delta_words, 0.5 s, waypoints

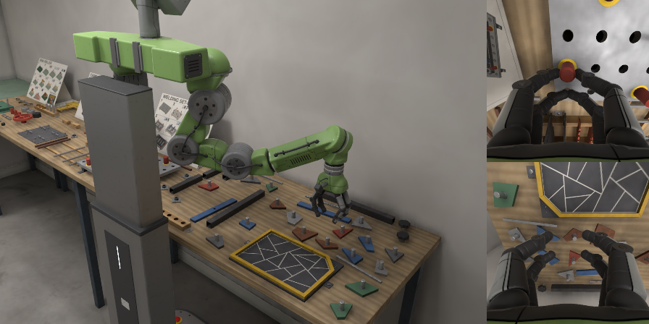R 275 716 1184, 0 100 0, -76 0 65, 44, tips 18 -30 146, 18 30 147, -18 30 147, -18 -30 147. L -561 809 2018, 0 100 0, -68 0 -74, 18, tips 19 16 147, 18 -18 147, -18 -5 143, -18 6 143. Base. Camera 873, 0 41 91, 100 0 0

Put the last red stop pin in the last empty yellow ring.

R right 0 open 1t500501500i500500500m500500500r500500500 L right 0 tipaway 0 open 15t500509500i500492500m500488502r500511502 B500500500
